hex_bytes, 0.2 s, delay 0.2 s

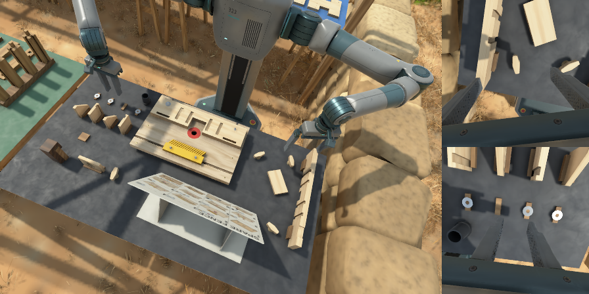R -368 867 726, 1 100 0, -94 1 35, 45. L 438 806 453, 0 100 0, -100 0 -3, 128. Base. Camera 1748, 11 87 48, 99 -13 0

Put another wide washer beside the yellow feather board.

82290789B800800800A677FE8047FE800800800000800800800
